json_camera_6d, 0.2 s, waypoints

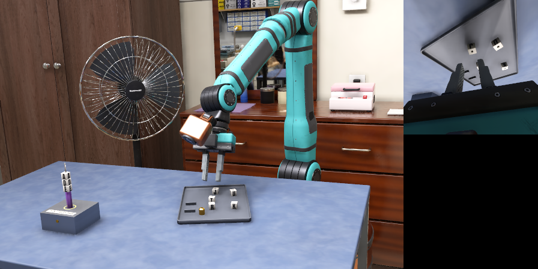R 27 117 1331, -9 97 -20, 95 3 -32, 28. Base. Camera 470, -5 -97 -22
{"arm": {"position": [0.027, 0.117, 1.331], "rotation": [0.305, 0.221, 0.926, 0.948, 0.026, -0.319], "gripper": 0.028}, "base": [0.000, 0.000, 0.000]}

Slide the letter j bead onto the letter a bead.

{"arm": {"position": [0.038, 0.120, 1.336], "rotation": [0.298, 0.220, 0.929, 0.950, 0.024, -0.311], "gripper": 0.028}, "base": [0.000, 0.000, 0.000]}
